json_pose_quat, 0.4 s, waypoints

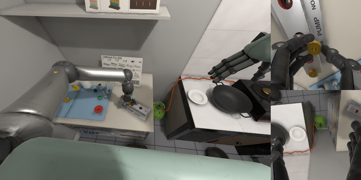R 409 -344 1360, 0 0 -100, 0 100 0, 126, tips 0 -75 145, 23 74 147, 0 74 147, -23 74 147. L 484 93 927, -1 1 -100, -70 72 1, 24, tips 0 18 144, 23 -12 145, 0 -23 147, -23 -12 145. Base. Camera 129 6 1604, 60 6 -80, 10 -99 0
{"right": {"position": [0.409, -0.344, 1.360], "rotation": [0.001, 0.000, -1.000, 0.000], "gripper": 0.126, "thumb": [0.000, -0.075, 0.145], "index": [0.023, 0.074, 0.147], "middle": [0.000, 0.074, 0.147], "ring": [-0.023, 0.074, 0.147]}, "left": {"position": [0.484, 0.093, 0.927], "rotation": [0.002, 0.375, -0.927, -0.004], "gripper": 0.024, "thumb": [0.000, 0.018, 0.144], "index": [0.023, -0.012, 0.145], "middle": [0.000, -0.023, 0.147], "ring": [-0.023, -0.012, 0.145]}, "base": [0.000, 0.000, 0.000]}

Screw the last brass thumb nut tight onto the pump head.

{"left": {"position": [0.466, -0.008, 0.940], "rotation": [0.003, 0.552, -0.834, -0.004], "gripper": 0.009, "thumb": [0.000, 0.010, 0.142], "index": [0.023, -0.011, 0.144], "middle": [0.000, -0.008, 0.143], "ring": [-0.023, -0.011, 0.144]}}
